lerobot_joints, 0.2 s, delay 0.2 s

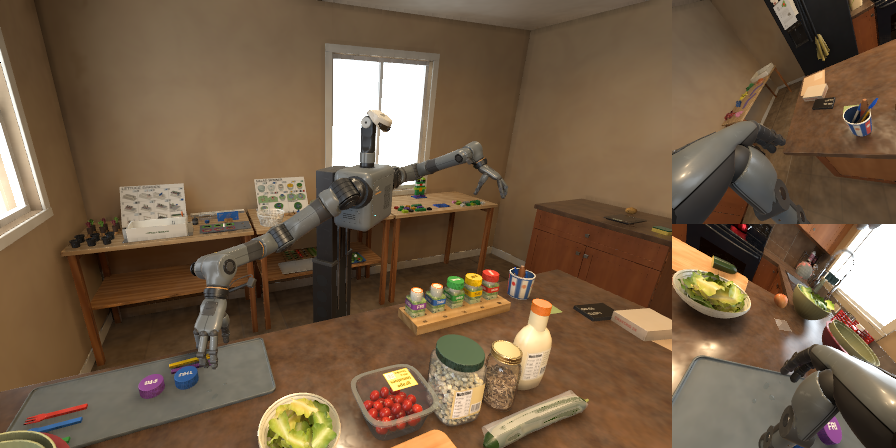R joints -43 33 79 70 -118 62 158, 2 -806 101, 2 1 -100, 41 -91 0, 80, tips 16 -2 124, 28 95 125, 6 95 124, -13 40 66. L joints 4 86 19 124 79 -79 34, 513 382 359, 1 -1 -100, -100 0 -1, 96, tips 17 13 122, 29 -106 123, 6 -107 125, -18 -107 121. Torso joints 782. Base. Camera 626 -1273 701, -47 82 -32, 87 50 1
{"right_j1.pos": -42.9, "right_j2.pos": 33.0, "right_j3.pos": 79.0, "right_j4.pos": 69.7, "right_j5.pos": -118.1, "right_j6.pos": 62.2, "right_j7.pos": 157.9, "right_grip.pos": 83, "right_thumb_x.pos": 16.3, "right_thumb_y.pos": -1.6, "right_thumb_z.pos": 123.7, "right_index_x.pos": 28.0, "right_index_y.pos": 94.9, "right_index_z.pos": 124.9, "right_middle_x.pos": 5.6, "right_middle_y.pos": 94.7, "right_middle_z.pos": 124.3, "right_ring_x.pos": -13.1, "right_ring_y.pos": 40.3, "right_ring_z.pos": 66.4, "left_j1.pos": 3.8, "left_j2.pos": 86.0, "left_j3.pos": 18.7, "left_j4.pos": 123.5, "left_j5.pos": 78.6, "left_j6.pos": -79.5, "left_j7.pos": 33.9, "left_grip.pos": 100, "left_thumb_x.pos": 16.9, "left_thumb_y.pos": 12.7, "left_thumb_z.pos": 122.0, "left_index_x.pos": 29.1, "left_index_y.pos": -106.0, "left_index_z.pos": 123.5, "left_middle_x.pos": 5.6, "left_middle_y.pos": -106.9, "left_middle_z.pos": 124.6, "left_ring_x.pos": -18.0, "left_ring_y.pos": -107.0, "left_ring_z.pos": 121.0, "t1.pos": 781.8, "forward.pos": 0.0, "left.pos": 0.0, "turn_left.pos": 0.0}

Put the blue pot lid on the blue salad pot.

{"right_j1.pos": -40.0, "right_j2.pos": 42.6, "right_j3.pos": 81.9, "right_j4.pos": 44.1, "right_j5.pos": -118.9, "right_j6.pos": 54.4, "right_j7.pos": 151.3, "right_grip.pos": 84, "right_thumb_x.pos": 16.5, "right_thumb_y.pos": -2.1, "right_thumb_z.pos": 123.7, "right_index_x.pos": 27.9, "right_index_y.pos": 95.1, "right_index_z.pos": 124.9, "right_middle_x.pos": 5.6, "right_middle_y.pos": 95.6, "right_middle_z.pos": 125.2, "right_ring_x.pos": -13.3, "right_ring_y.pos": 40.7, "right_ring_z.pos": 66.2, "left_j1.pos": 3.8, "left_j2.pos": 86.0, "left_j3.pos": 18.6, "left_j4.pos": 123.4, "left_j5.pos": 78.6, "left_j6.pos": -79.4, "left_j7.pos": 33.8, "left_grip.pos": 100, "left_thumb_x.pos": 16.9, "left_thumb_y.pos": 12.7, "left_thumb_z.pos": 122.0, "left_index_x.pos": 29.1, "left_index_y.pos": -106.0, "left_index_z.pos": 123.5, "left_middle_x.pos": 5.6, "left_middle_y.pos": -106.9, "left_middle_z.pos": 124.6, "left_ring_x.pos": -18.0, "left_ring_y.pos": -107.0, "left_ring_z.pos": 121.0, "t1.pos": 781.8, "forward.pos": 0.1, "left.pos": 0.0, "turn_left.pos": 0.0}
